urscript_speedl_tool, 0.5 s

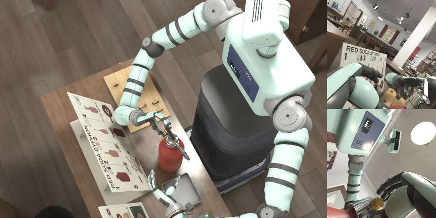R 34 1420 541, 64 0 -77, 36 -89 30, 32, tips 13 17 104, 18 62 105, 3 61 105. L 34 1419 378, 18 17 97, 98 0 -19, 78, tips 12 6 104, 18 -85 105, 3 -84 106. Base. Camera 1677, 2 91 40, 100 -2 0

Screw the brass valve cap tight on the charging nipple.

speedl(in_tool([-0.003, -0.006, 0.000, 0.00, 0.00, -1.99]), a=5) # right
rq_move(154) # right
set_thumb([0.000, 0.000, 0.000]) # right
set_index([0.000, 0.000, 0.000]) # right
set_middle([0.000, 0.000, 0.000]) # right
speedl(in_tool([0.000, 0.000, 0.000, 0.00, 0.00, 0.00]), a=5) # left
rq_move(8) # left
set_thumb([0.000, 0.000, 0.000]) # left
set_index([0.000, 0.000, 0.000]) # left
set_middle([0.000, 0.000, 0.000]) # left
set_base([0.000, 0.000, 0.000])
